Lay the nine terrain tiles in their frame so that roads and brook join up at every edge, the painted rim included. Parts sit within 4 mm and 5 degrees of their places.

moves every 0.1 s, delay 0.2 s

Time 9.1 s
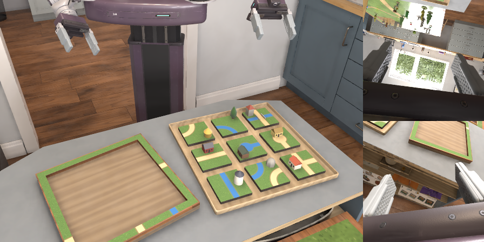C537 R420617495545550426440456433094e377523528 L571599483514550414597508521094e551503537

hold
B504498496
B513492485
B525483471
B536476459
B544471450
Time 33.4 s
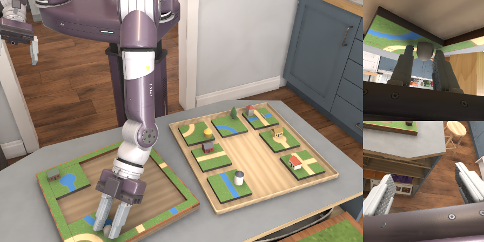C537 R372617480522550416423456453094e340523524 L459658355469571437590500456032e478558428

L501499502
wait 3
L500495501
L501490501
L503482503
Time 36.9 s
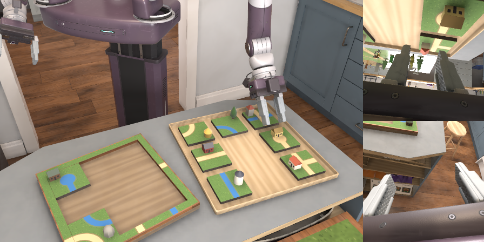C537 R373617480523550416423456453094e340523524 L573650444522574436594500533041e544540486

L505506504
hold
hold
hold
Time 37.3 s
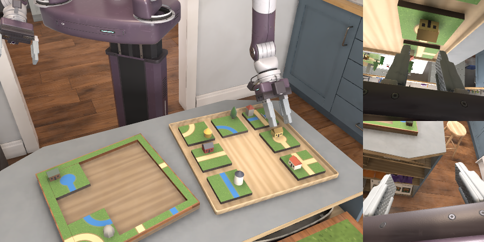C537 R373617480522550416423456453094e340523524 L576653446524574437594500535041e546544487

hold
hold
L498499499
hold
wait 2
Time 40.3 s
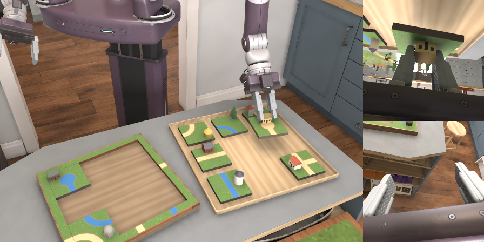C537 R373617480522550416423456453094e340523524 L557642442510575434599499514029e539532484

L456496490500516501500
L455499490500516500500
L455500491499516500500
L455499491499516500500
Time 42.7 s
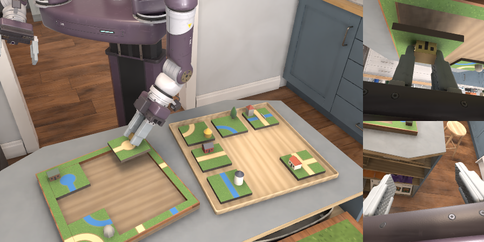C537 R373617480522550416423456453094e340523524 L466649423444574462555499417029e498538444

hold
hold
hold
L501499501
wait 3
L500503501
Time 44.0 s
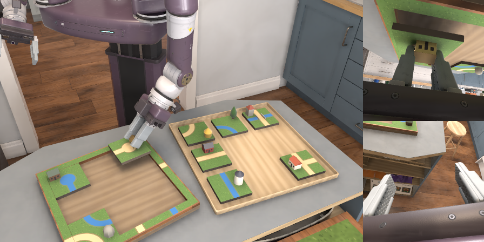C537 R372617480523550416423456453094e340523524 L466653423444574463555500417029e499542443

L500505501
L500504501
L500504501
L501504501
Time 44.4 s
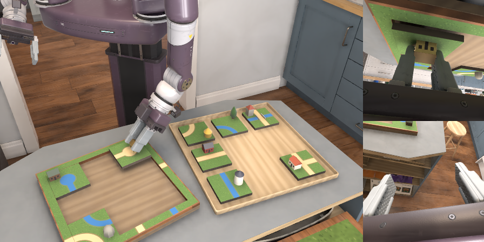C537 R372617480523550416423456453094e340523524 L466656423444574462555499417029e499544442

L501504502
L501503504
hold
L500500502
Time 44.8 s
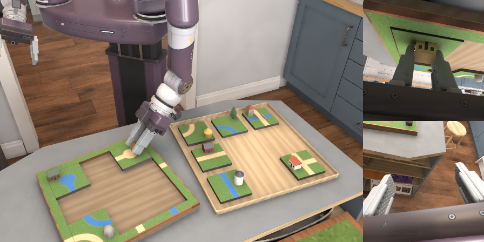C537 R372617480523550416423456453094e340523524 L466658423444574463555499417029e500547442

hold
hold
L500499501
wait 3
L500499501500500500510
L500499501500500500507
hold
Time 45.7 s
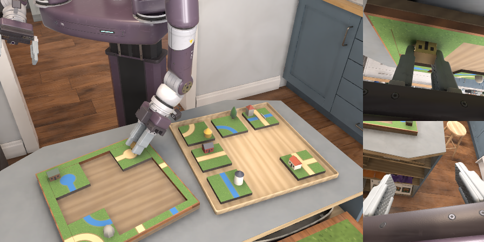C537 R372617480523550416423456453094e340523524 L466658423444574463555499417031e499547442

hold
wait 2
L501496501
L503491502500499500500
L509483504500496500500
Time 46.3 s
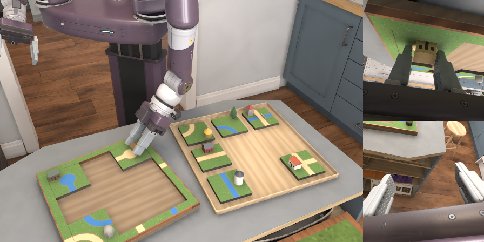C537 R372617480523550416423456453094e340523524 L466658424444574463555499417036e500546442

L517477506500493500500
L527476509500489500500
L537478511500485500497
L543484513500482500500
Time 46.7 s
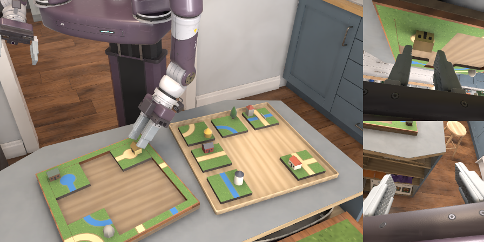C537 R372617480523550416423456453094e340523524 L472650425448574458562499421036e505537448

L547492514500482500500
L548497515500482500500
L548499517500481500500
L549500520500481500500
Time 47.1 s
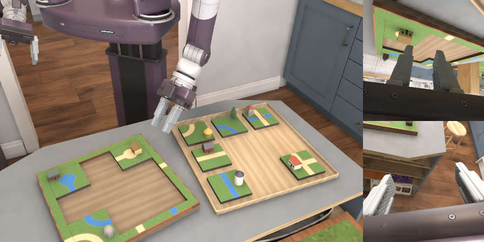C537 R373617480523550416423456453094e340523524 L491645431460574446580499440033e519533461

L549500522500481500500
L549500523500481500500
L549500525500481499500
L547500527500481499500
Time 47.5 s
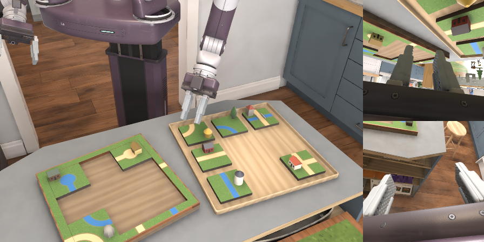C537 R373617480523550416423456453094e340523524 L512644441477574436594500466033e532533478

L546500528500481500500
L545500529500481500500
L543500530500481499500
L540501529500482499500
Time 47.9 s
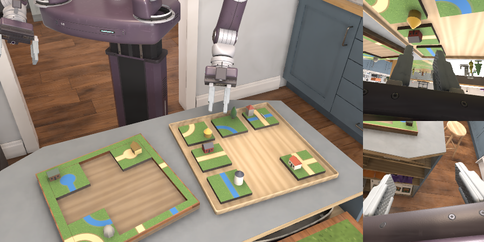C537 R373617480523550416423456453094e340523524 L535644455498573432600500497033e539533494

L538502528501482500500
L533505526501483500500
L528508522500486499500
L522510516500489499500
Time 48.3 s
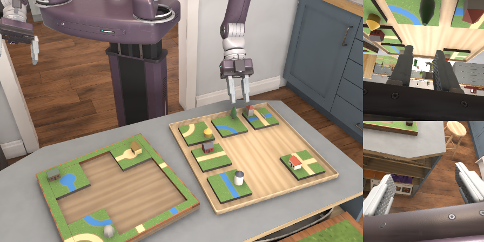C537 R373617480523550416423456453094e340523524 L551646467516573433597500523033e541534506

L515511511501492500500
L508509507
L504505504501498499500
hold
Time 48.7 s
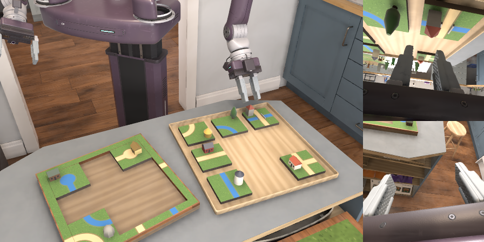C537 R373617480522550416423456453094e340523524 L558650473523573436594500534033e543539510

hold
hold
hold
hold
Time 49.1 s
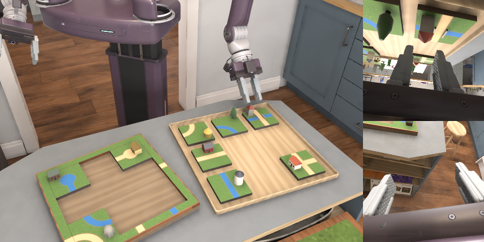C537 R373617480522550416423456453094e340523524 L559651473525573436594499535033e543539510

L499500499
hold
L499499499
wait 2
L499504500
L499509500
L500514500
L500517499
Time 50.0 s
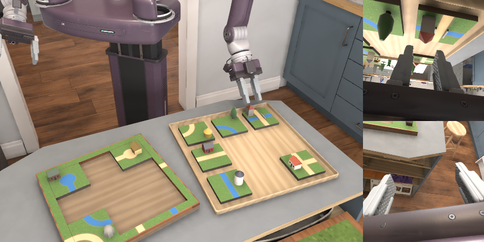C537 R373617480522550416423456453094e340523524 L559652473525573436594499535033e544542510

L499517499
L499514500
L499509501
L499505500
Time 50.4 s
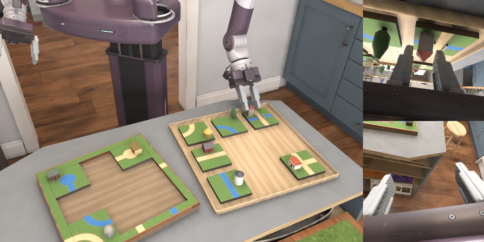C537 R373617480522550416423456453094e340523524 L559659473524573436594499535033e545549510

hold
L500500500500500500500
hold
L499499500500500500467
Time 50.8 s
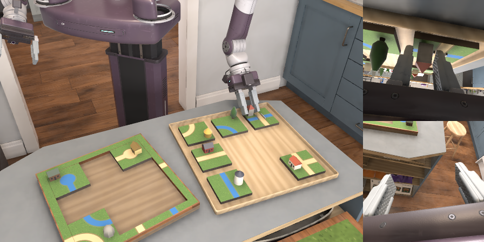C537 R373617480522550416423456453094e340523524 L559662473525573436594499535033e546551510

hold
hold
hold
hold
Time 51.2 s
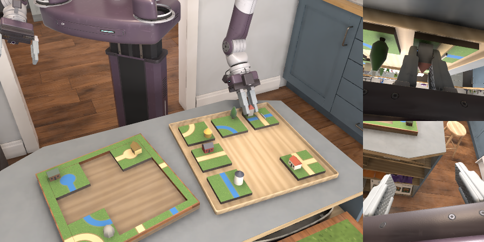C537 R373617480522550416423456453094e340523524 L559662473524573436594499535021e546550510

hold
L500495499
L499489498
L497480493
L494472486500499500500
L491466475
L488466466499499500500
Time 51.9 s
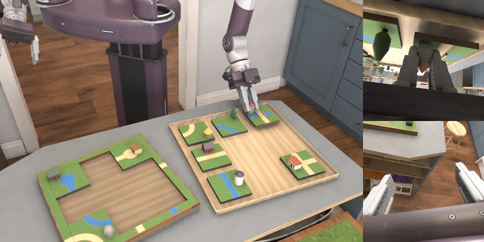C537 R373617480522550416423456453094e340523524 L558655471525573437593499536021e543542507

L485474461499498500500
L483483459
L482491459499499500500
L480496458499498500500
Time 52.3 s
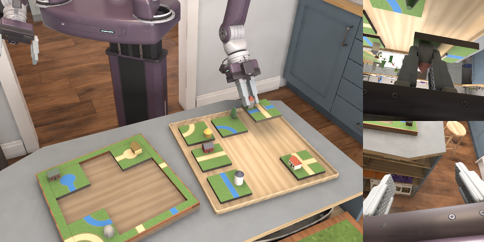C537 R373617480522550416423456453094e340523524 L552642453527573437592499539021e536531490

L477498457
L475499458500499500500
L473499458500499500500
L471499459499498500500
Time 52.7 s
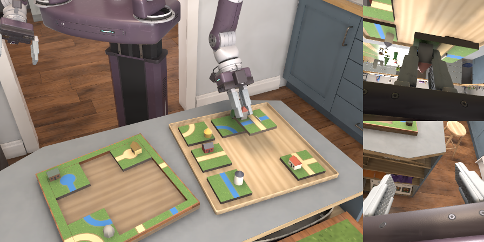C537 R373617480522550416423456453094e340523524 L544641436528573438591499541021e525530470

L469499460
L467499462500499500500
L466499464500499500500
L465499465500499500500
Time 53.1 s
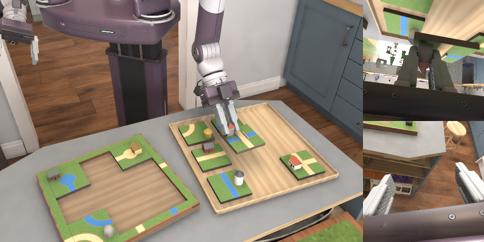C537 R373617480522550416423456453094e340523524 L531641418530573438590500544021e509530455

L464499467500498500500
L464499470
L464498472499499500500
L464498474499498500500
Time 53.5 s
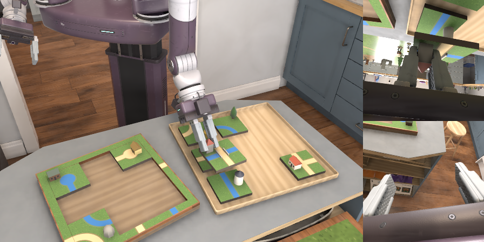C537 R373617480522550416423456453094e340523524 L515641402532573440589499546021e492531446

L464499476
L465499478500499500500
L466498480500499501500
L466499482500499501500
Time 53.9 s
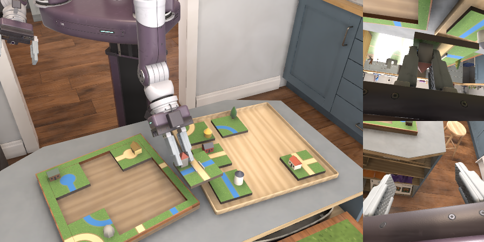C537 R372617480522550416423456453094e340523524 L499641390534573440587499549021e477532441

L468499484500498500500
L468499486
L469499487499499500500
L470499487499498500500
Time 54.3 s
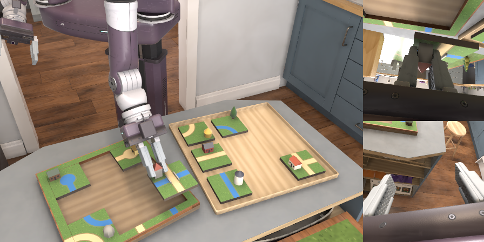C537 R372617480522550416423456453094e340523524 L484641382535573442586500551021e466534439

L472500489
L474503490500499501500
L477508491500499501500
L480511492500499500500
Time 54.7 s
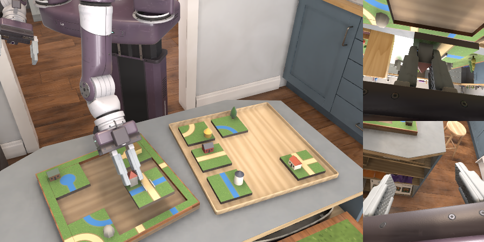C537 R372617480522550416423456453094e340523524 L471642376537573442585500553021e457537437

L486513494499499500500
L491512496
L495509499
L498505500
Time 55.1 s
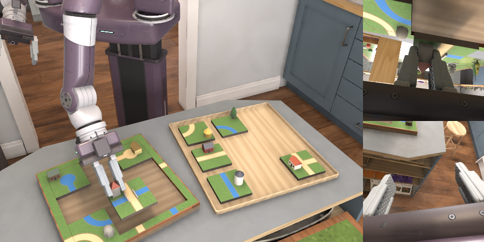C537 R372617480522550416423456453094e340523524 L463647373538573443583500555021e452545436

L500502501500500500500
hold
hold
hold
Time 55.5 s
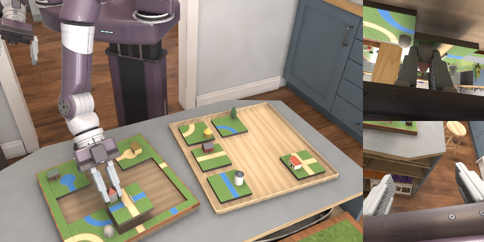C537 R372617480523550416423456453094e340523524 L462650372538573443583500555021e451546435

hold
L502498501
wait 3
L501502501
L501506501
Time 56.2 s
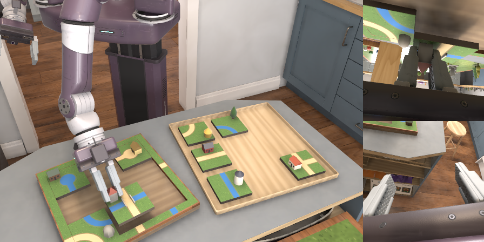C537 R372617480523550416423456453094e340523524 L462650372538573443583500555021e451546435

L501508501
L501509501
L501508501
L500506501
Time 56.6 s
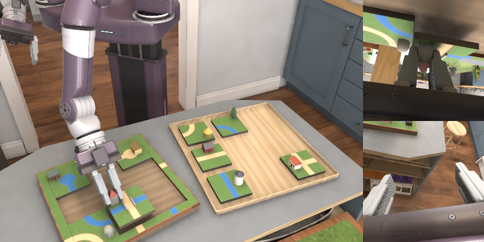C537 R372617480523550416423456453094e340523524 L462653372538573443583500555021e451549435

L500505501
L501504501
L501504501
L501504500
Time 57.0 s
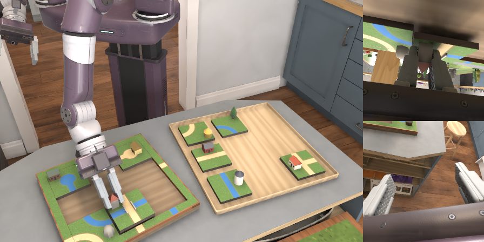C537 R372617480523550416423456453094e340523524 L462656372538573443583500555021e451552434

L500504499
L500503498
hold
hold
